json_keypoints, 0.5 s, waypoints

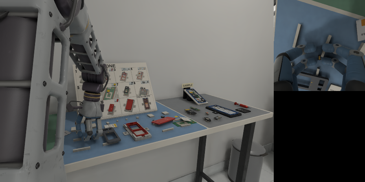R 719 224 7, -18 9 -98, 45 89 0, 12, tips 18 -14 131, 18 14 130, -18 14 130, -18 -13 131. Base. Camera 279 -164 323, 90 37 -23, 38 -92 0
{"arm": {"points": [741.4, 213.5, 124.6, 712.4, 209.9, 7.1, 726.6, 238.3, 7.0], "thumb": [18.4, -13.8, 130.8], "index": [18.4, 14.0, 130.1], "middle": [-18.4, 13.7, 130.3], "ring": [-18.4, -13.4, 130.7]}, "base": [0.0, 0.0, 0.000]}

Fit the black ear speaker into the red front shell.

{"arm": {"points": [741.5, 213.6, 119.3, 712.3, 209.8, 1.9, 726.7, 238.5, 1.8], "thumb": [18.4, -13.9, 130.9], "index": [18.4, 14.2, 130.2], "middle": [-18.4, 13.9, 130.4], "ring": [-18.4, -13.6, 130.6]}, "base": [0.0, -0.1, 0.000]}
